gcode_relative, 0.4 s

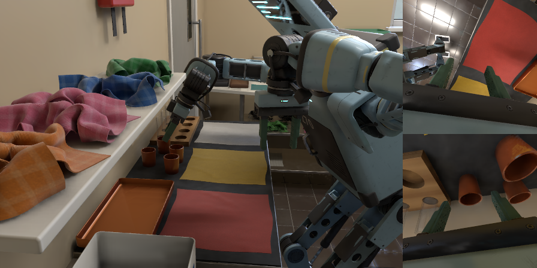R 571 -150 69, 49 -8 -87, 17 98 1, 78. L 345 292 188, 0 1 -100, 100 -9 0, 59. Base. Camera 645 1041 498, -15 -93 -34, -99 16 -1

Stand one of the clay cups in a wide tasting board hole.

T1 G91 G1 X12.2 Y-1.3 Z-21.7
